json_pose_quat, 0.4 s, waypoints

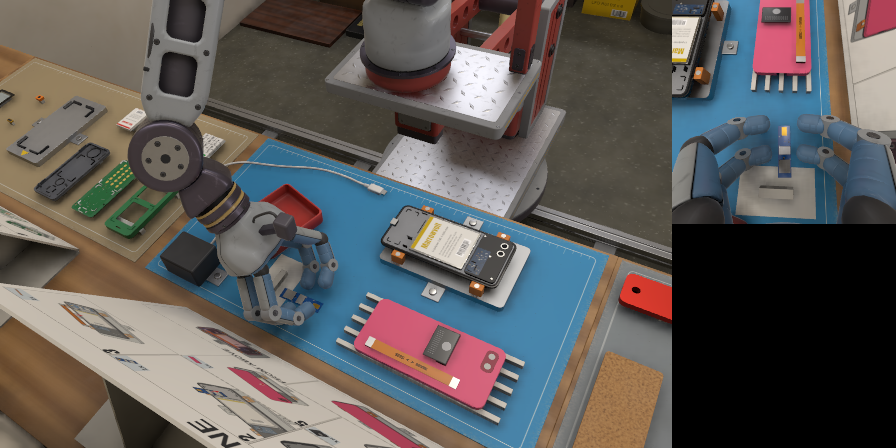R 851 142 813, -3 57 -82, 100 6 0, 26, tips 18 -21 131, 18 21 130, -18 21 130, -18 -21 130. Camera 1123 428 1404, -50 -42 -76, -52 84 -12
{"arm": {"position": [0.851, 0.142, 0.813], "rotation": [0.219, -0.655, -0.693, -0.206], "gripper": 0.026, "thumb": [0.018, -0.021, 0.131], "index": [0.018, 0.021, 0.130], "middle": [-0.018, 0.021, 0.130], "ring": [-0.018, -0.021, 0.130]}}

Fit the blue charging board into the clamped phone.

{"arm": {"gripper": 0.013, "thumb": [0.018, -0.014, 0.131], "index": [0.018, 0.015, 0.130], "middle": [-0.018, 0.015, 0.130], "ring": [-0.018, -0.015, 0.130]}}
